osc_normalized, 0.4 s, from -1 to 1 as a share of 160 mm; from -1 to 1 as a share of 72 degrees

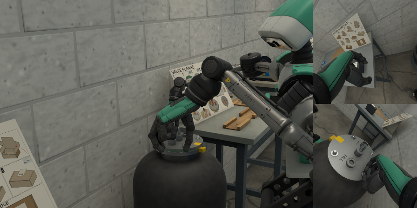R 536 -244 28, -2 0 -100, 17 98 -1, 4, tips 17 34 106, 18 61 108, 6 45 63, -10 42 56, -22 42 51. L 339 400 231, 0 -1 -100, -99 -17 1, 44, tips 15 -17 125, 24 -76 125, 6 -77 125, -10 -40 66, -22 -39 60. Base. Camera 90 1214 567, 33 -91 -26, -94 -33 -3

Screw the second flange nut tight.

[0.002, 0.004, 0.014, 0.001, -0.004, 0.210, 0.87, -0.013, -0.044, 0.014, -0.006, 0.048, 0.019, 0.000, 0.000, 0.000, 0.002, -0.007, 0.001, 0.000, 0.000, 0.000, 0.000, 0.000, 0.000, 0.000, 0.000, 0.000, 0.08, 0.000, 0.000, 0.000, 0.000, 0.000, 0.000, 0.000, 0.000, 0.000, 0.000, 0.000, 0.000, 0.000, 0.000, 0.000, 0.000, 0.000, 0.000]
